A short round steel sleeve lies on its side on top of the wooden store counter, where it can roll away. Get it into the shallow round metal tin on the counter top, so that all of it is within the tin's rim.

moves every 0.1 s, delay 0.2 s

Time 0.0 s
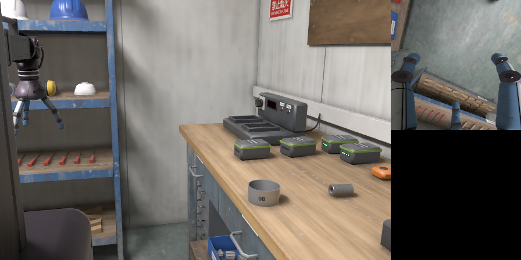C514 R371564527500600500402500478142t500418647i571541647m429541647e377502503

hold
R507500498500501500500t500506500i495497500m505497500
R517500495500503500500t500512500i490494500m510494500
R535500491500506500500t500511500i490494500m510494500
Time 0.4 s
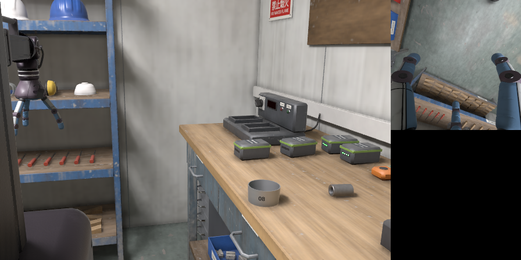C514 R371564527500600500402500478142t500418647i571541647m429541647e377502503

R552500486500508500500t500509499i491495499m509495499
R564500483500510500500t500506500i491495500m509495500
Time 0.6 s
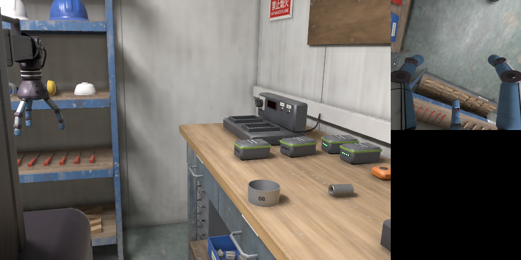C514 R374564526500600500402500480130t500427647i563536647m437536647e379502502

R569500481500511500500t500505500i490495500m510495500
R570500482500511500500t500506500i490494500m510494500
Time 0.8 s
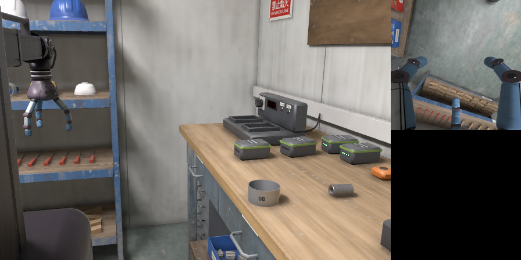C514 R385564524500600500401500486118t500432647i558533647m442533647e386502500

R570500482500511500500t500507500i490494500m510494500
R570500482500511500500t500508500i490494500m510494500
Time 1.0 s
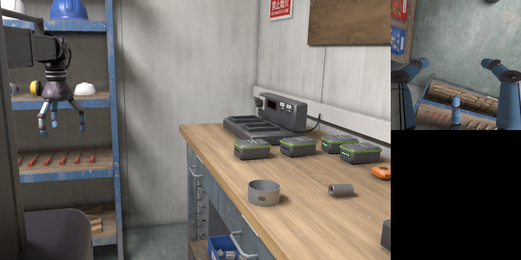C514 R394564521500600500400500491110t500435647i554531647m446531647e398502496

R569500481500511499500t500508500i490494500m510494500
R569500481500511499500t500508500i496498500m504498500
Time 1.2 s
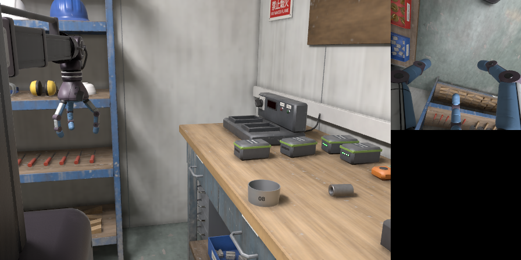C514 R411564517499600500400499500095t500440647i546527647m454527647e409502493

R569500481500511499500t500508500i496498500m504498500
R569500482500511500500t500508500
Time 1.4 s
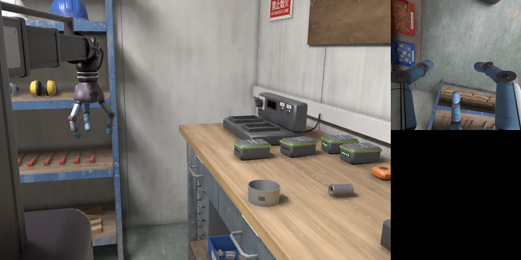C514 R423564514500600500400500507083t500445647i540523647m460523647e420502489

R569500482500511500500t500500499
R569500482500511500500t500508499i487492497m513492497
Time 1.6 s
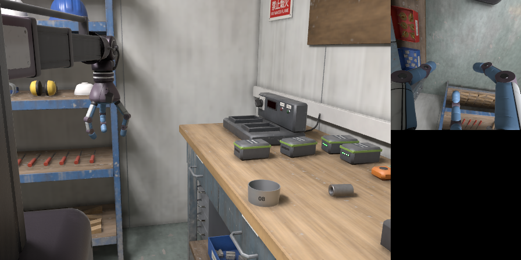C514 R436564510500600500401500514078t500450647i539523647m461523647e431502486

R569500481499511499500t500503500i499499500m501499500
R569500481499511499500t500505500
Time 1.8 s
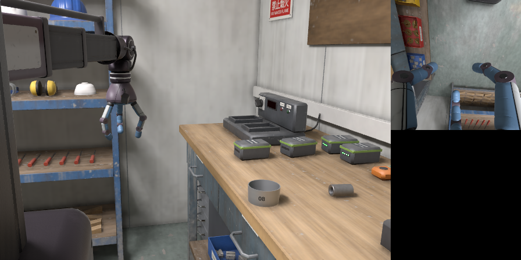C514 R449564507499600500402499521075t500452646i538522647m462522647e443502483

R569500482500511499500
R569500482500511500500t500501500
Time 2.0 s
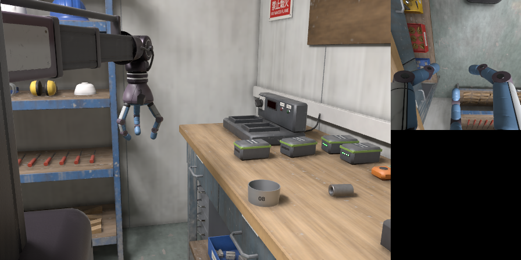C514 R462564503500600500404500528064t500456646i533519646m467519646e454502480

R569500482500511500500
R569500482500511500500
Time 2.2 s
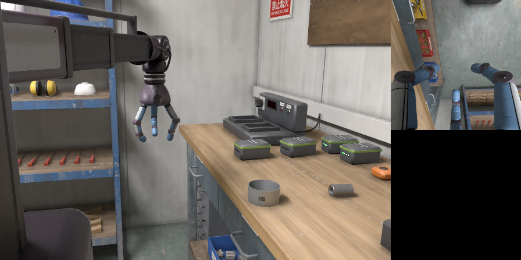C514 R475564500500600500406500535069t500457646i536521647m464521647e464502477

R569500482500511499500
R569500481500511499500
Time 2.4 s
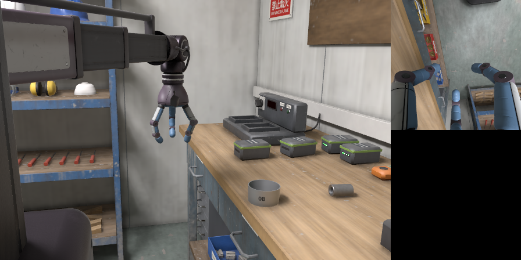C514 R487564497499600500409499541069t500457646i537521647m463521647e476502474

R569500481500511499500
R569500482500511500500
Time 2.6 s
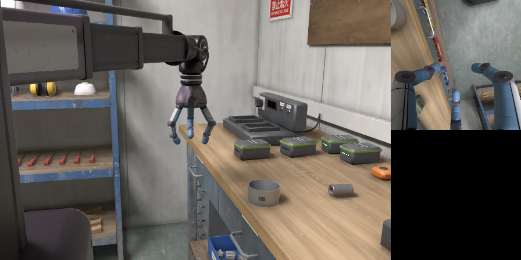C514 R497564494499600500411499546069t500457646i537521647m463521647e487502471

R569500482500511500500
R569500482499511499500
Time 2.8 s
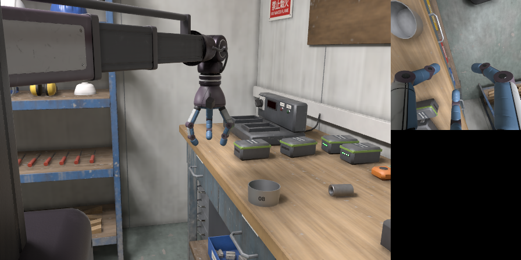C514 R513564490500600500416500554069t500457646i537521647m463521647e498502469

R569500481499511499500
R569500482500511499500
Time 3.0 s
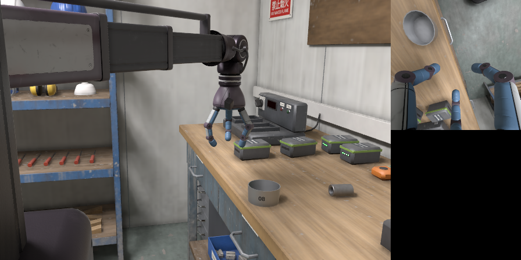C514 R526564487499600500420499559069t500457646i537521647m463521647e510502466

R570500482500511500500
R570500482500511500500
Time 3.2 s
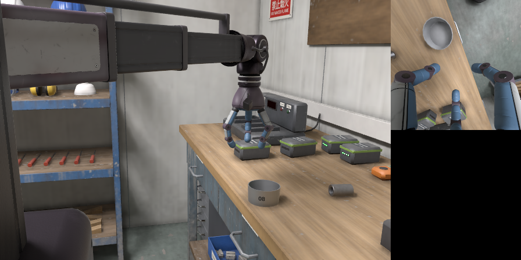C514 R539564483500600500424500565069t500457646i537521647m463521647e521502464

R569500481500511500500
R569500481500511499500
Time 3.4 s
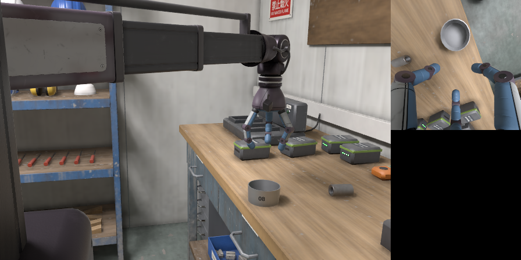C514 R552564480500600500429500570069t500457646i537521647m463521647e533502461

R569500481500511499500
R565500483500510499500
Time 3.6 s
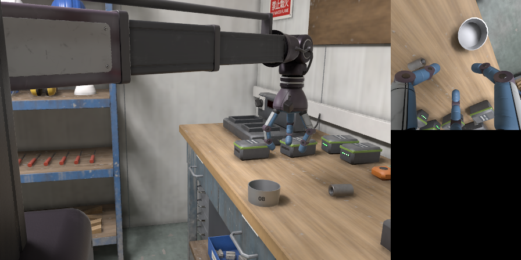C514 R564564477499600500434499575069t500457646i537521647m463521647e545502459

R558500485500509500500
R545500488500507500500
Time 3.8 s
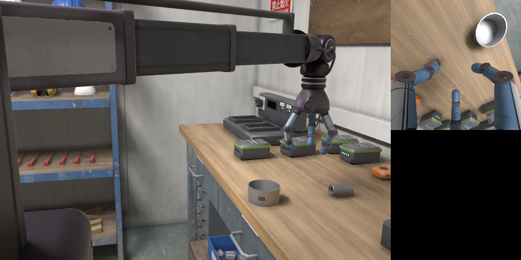C514 R577564473500600500439500580069t500457646i537521647m463521647e556502456

R532500491500506500500
R518500495
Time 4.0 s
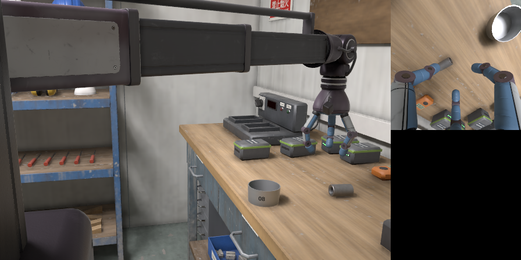C514 R588564470500600500444500583069t500457646i537521647m463521647e567502454

R508500498
hold
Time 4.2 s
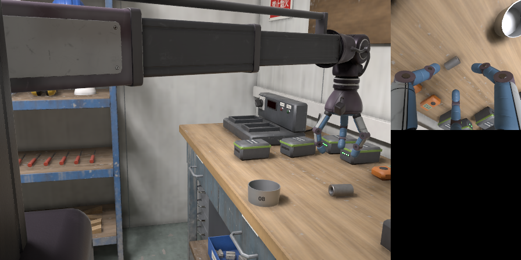C514 R592564469500600500446499584069t500457646i537521647m463521647e573502453

hold
hold
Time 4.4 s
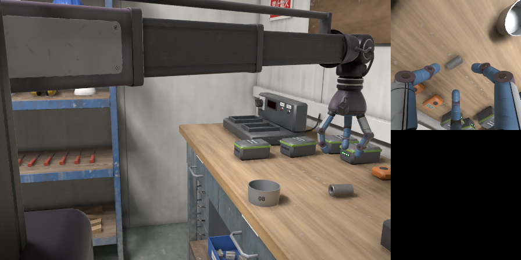C514 R594564469500600500447499585069t500457646i537521647m463521647e575502452

R500503500
R500509500e499509501
R500518500e499517501
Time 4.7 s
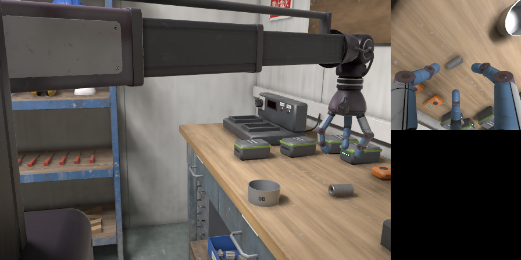C514 R594564469500600500447500585069t500457646i537521647m463521647e575502452

R500527500e499523501
R499532500e499526501
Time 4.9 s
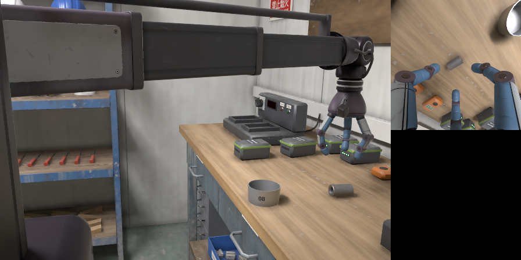C514 R594565469500600500447500585069t500457646i537521647m463521647e575503452

R499533500e499526501
R500532500e500526501
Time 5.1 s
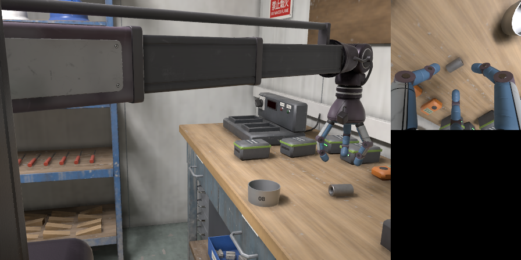C514 R594569469500600500447500585069t500457646i537521647m463521647e575508453

R500527500e500526501
R500519500e500519501
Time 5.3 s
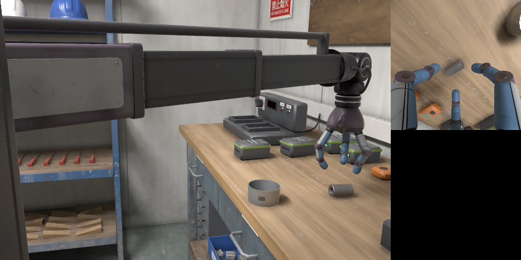C514 R594575469500600500447500585069t500457646i537521647m463521647e575513452

hold
hold
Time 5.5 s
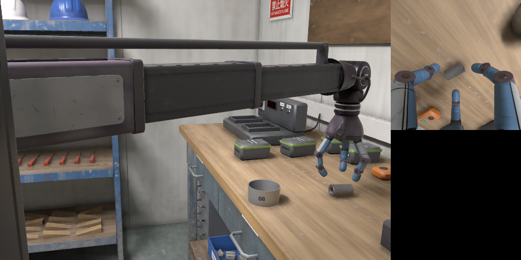C514 R594580469500600500447500585069t500457646i537521647m463521647e575518453

hold
hold
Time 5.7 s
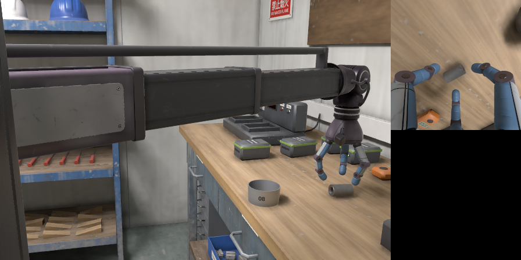C514 R594582469500600500447500585069t500457646i537521647m463521647e575520452

R500500501i499500500m501500500
R499500505499496500500t500504501i495497500m505497500
R497500509499493500500
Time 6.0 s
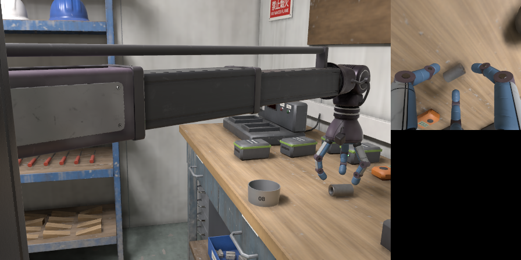C514 R594581469500600500447500585069t500457646i537521647m463521647e575520452

R497500508499493500500t500505500i495497500m505497500
Rt500506500i495497500m505497500
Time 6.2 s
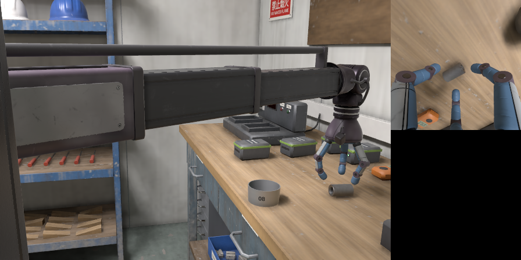C514 R594581470500600500445500583065t500459647i535520647m465520647e575520453

R500500501t500504499i496498499m504498499
Rt500513497i485491495m515491495
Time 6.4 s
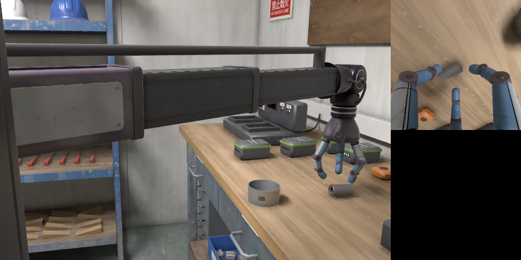C514 R593582471500600499441501581059t500462647i532518647m468518647e574520455

Rt500503499i496498499m504498499
R500501500t500499501i502501501m498501501
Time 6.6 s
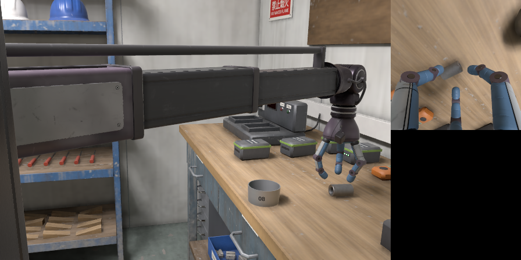C514 R593581471500600499441501581052t500465646i529517646m471517646e574520455

R500505499e499505499
R500513500e499513499
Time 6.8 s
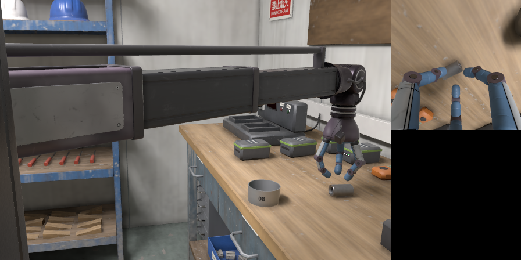C514 R593582471500600499441501581039t500470645i523513645m477513645e574520456

R500522500e499520499
R500527500e499525499
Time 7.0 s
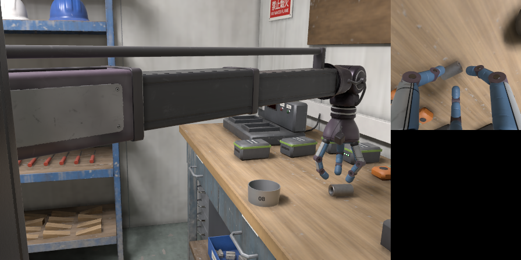C514 R593582471500600499441501581048t500467647i527516646m472516646e574520456

R500526500e499526499
R500519500e499519499
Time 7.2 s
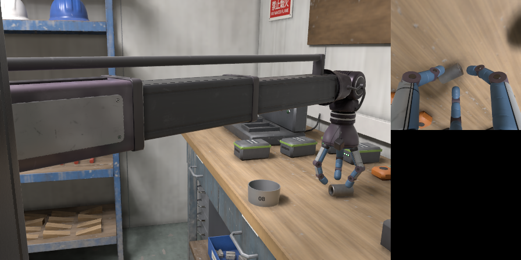C514 R593587471500600499441501581050t500467647i528516647m472516647e574524456

hold
hold
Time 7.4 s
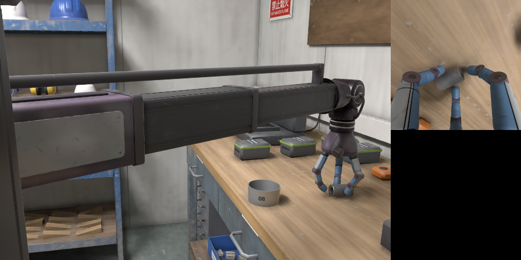C514 R593590471500600499441501581050t500467647i528516647m472516647e574529456

hold
Rt500504500i497498500m503498500
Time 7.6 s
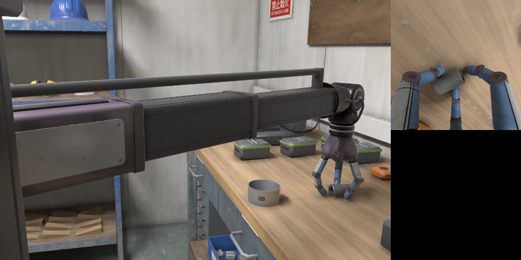C514 R594593471500600499441501581050t500467647i528516647m472516647e574531456

Rt500510500i492495500m508495500
Rt500513500i490494500m510494500
